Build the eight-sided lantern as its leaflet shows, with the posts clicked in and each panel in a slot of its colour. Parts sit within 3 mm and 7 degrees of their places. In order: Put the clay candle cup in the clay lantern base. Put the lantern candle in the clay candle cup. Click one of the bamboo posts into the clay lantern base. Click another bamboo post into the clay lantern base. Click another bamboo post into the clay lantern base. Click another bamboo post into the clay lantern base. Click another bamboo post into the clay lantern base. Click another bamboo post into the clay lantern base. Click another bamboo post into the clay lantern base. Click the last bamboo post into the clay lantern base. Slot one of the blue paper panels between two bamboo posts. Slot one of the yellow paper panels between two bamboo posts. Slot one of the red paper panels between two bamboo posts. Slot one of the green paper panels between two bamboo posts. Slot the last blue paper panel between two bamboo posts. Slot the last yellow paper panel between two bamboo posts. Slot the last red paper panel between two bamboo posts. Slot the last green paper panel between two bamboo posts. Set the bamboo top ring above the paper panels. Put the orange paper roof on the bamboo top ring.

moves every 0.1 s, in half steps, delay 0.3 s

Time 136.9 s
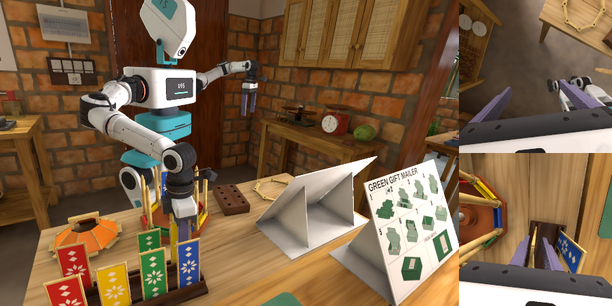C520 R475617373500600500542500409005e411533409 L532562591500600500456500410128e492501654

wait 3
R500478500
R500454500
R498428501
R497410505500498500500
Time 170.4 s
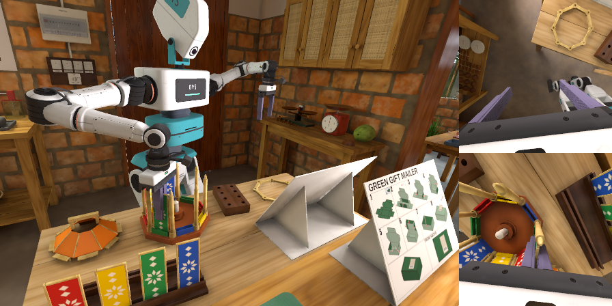C520 R453614402499600500474499403005e380531405 L553562568500600500447500415128e520500635

hold
R500502500500500500510
R500502500500500500507
hold
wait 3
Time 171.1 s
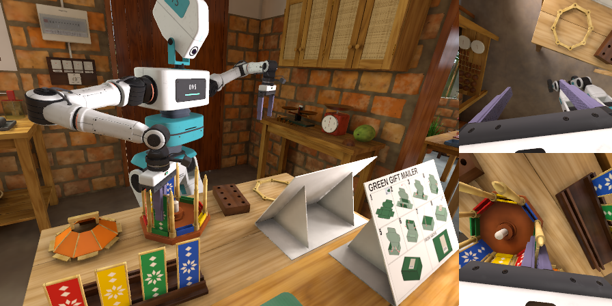C520 R453614402500600500474499403014e380531405 L553562568500600500447500415128e520500635

hold
hold
R500496500500500500521
R500490500
R500474500
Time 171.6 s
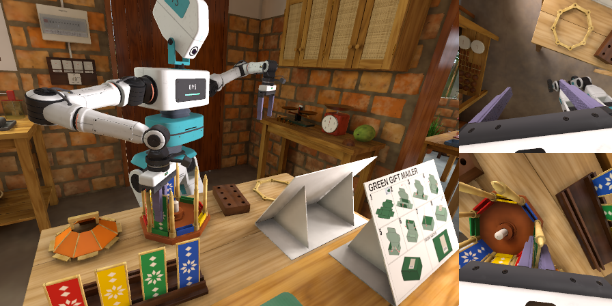C520 R453615402499600500474499403012e380531405 L553562568500600500447500415128e520500635

R500456500
R500432500
R500414500
R500406500
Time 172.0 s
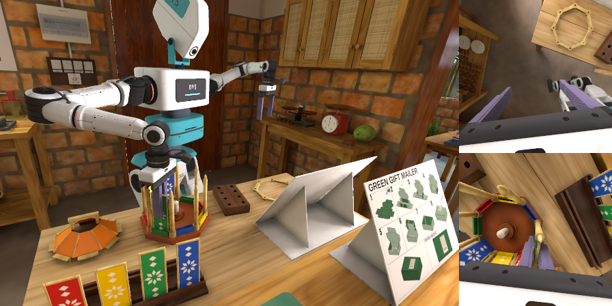C520 R453607402500600500474499403012e379530405 L553562568500600500447500415128e520500635

R503408497
R510426486503494501500
R520448470503488501500
R531476449501478502500
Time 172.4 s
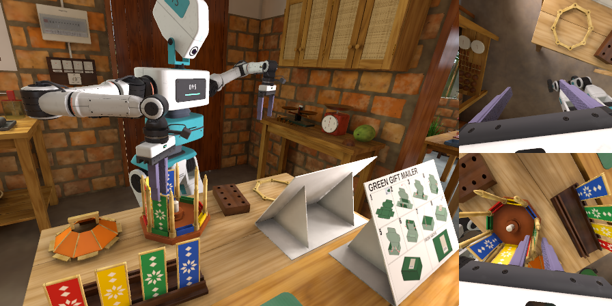C520 R454586401500600499475499403033e379527406 L553562568500600500447500415128e520500635

R544500430500470500500
R551512420500468500500
R552516415498466501500e564500485
R554520414497464499500e570502489
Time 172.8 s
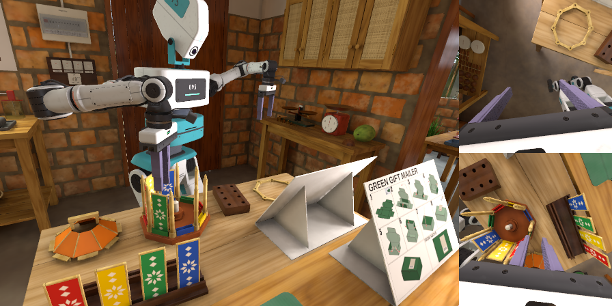C520 R462582389500600501493501400033e388528403 L553562568500600500447500415128e520500635

R555518412497464499500e573504492
R553522413497464499500
R552516415497466499500
R542514431496472499500
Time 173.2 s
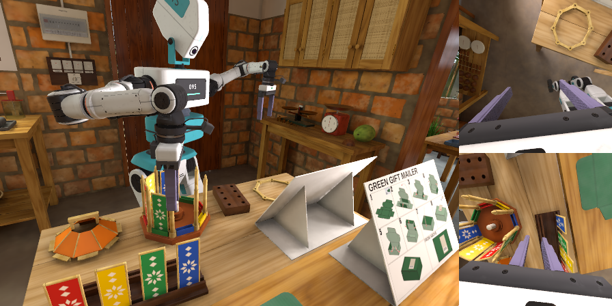C520 R474586370499600501520502402033e404529400 L553562568500600500447500415128e520500635

R531512447496478499500
R521508463497486499500
R514504478497492499500
R505502490
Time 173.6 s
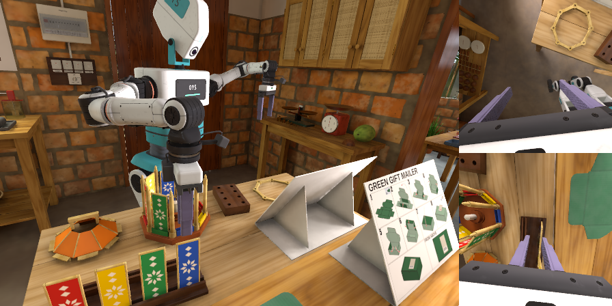C520 R482589358499600501538501408033e422529401 L553562568500600500447500415128e520501635

R501502496
hold
hold
hold
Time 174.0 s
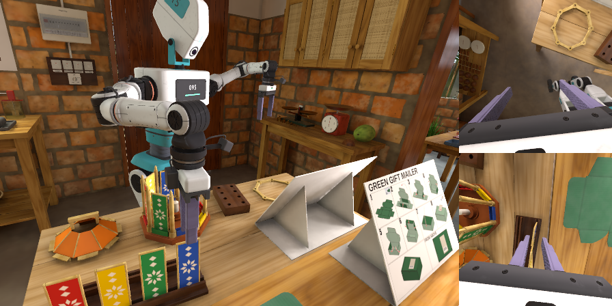C520 R483589355500600501542501409033e425528402 L553562568500600500447500415128e520501635

R500516500
R500534500
R499550498
R499560498
R500564500
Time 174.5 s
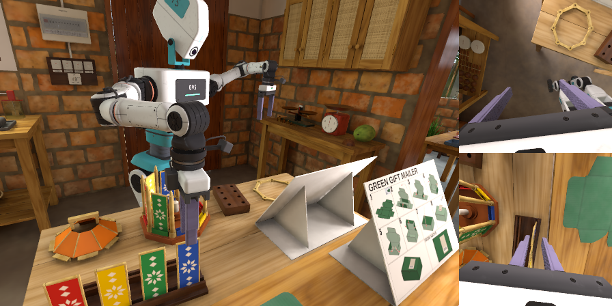C520 R483593355500600500541500409033e425530402 L553562568500600500447500415128e520501635

R500564500
R499562498
R499556498
R500540500
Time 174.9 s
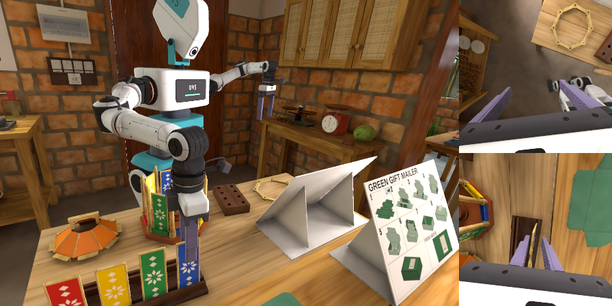C520 R483607355500600500541500409033e426536403 L553562568500600500447500415128e520501635

R500524500
R500512500
hold
hold
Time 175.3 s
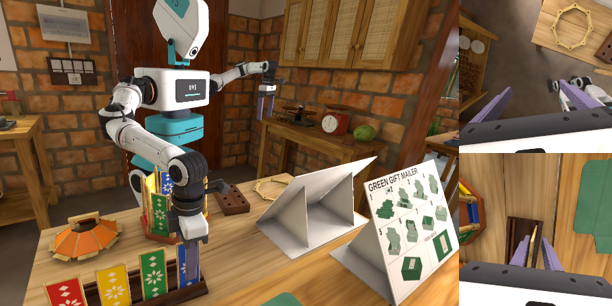C520 R483616355500600500541500409033e427540404 L553562568500600500447500415128e520501635

R500498500498500501468
hold
hold
hold
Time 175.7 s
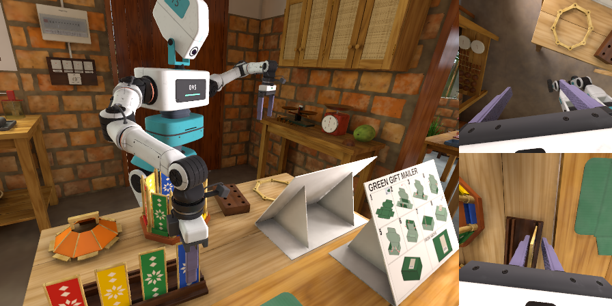C520 R483617355499600500541500409033e427540404 L553562568500600500447500415128e520501635

hold
hold
hold
hold
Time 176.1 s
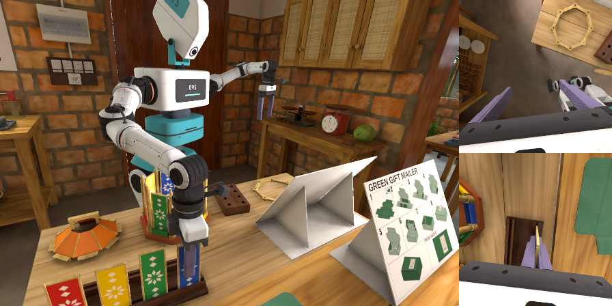C520 R483617355499600500541500409005e427540404 L553562568500600500447500415128e520501635

R500480500
R500456500
R499430503
R499414509
R496406518
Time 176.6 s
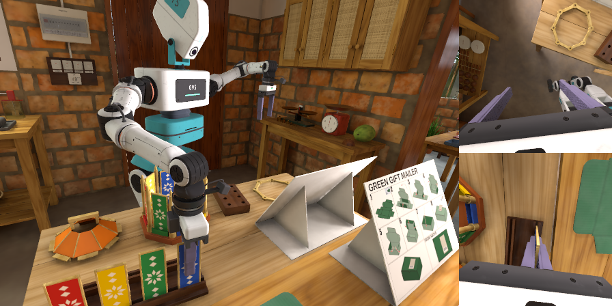C520 R483610355500600499541499409005e426538403 L553562568500600500447500415128e520501635

R495404529502498499500
R491410541
R487418555503498501500
R483430569501496502500
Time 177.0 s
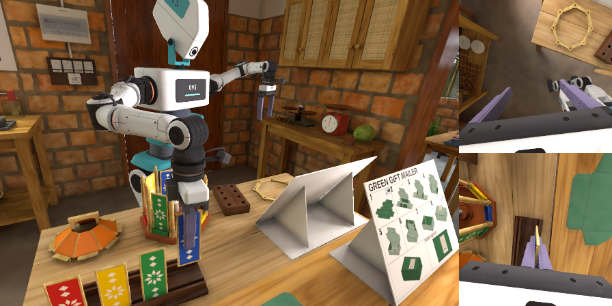C520 R482589360500600499542499409005e420530401 L553562568500600500447500415128e520501635

R483440580501494502500
R481452589503494501500
R479466594
R477476596503496501500
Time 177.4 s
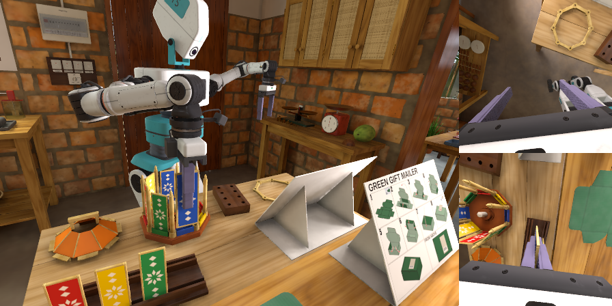C520 R479575373500600498545498411005e411526400 L553562568500600500447500415128e520501635

R479484596503494503500
R483492582503494503500
R486496564504496501500
R490500546
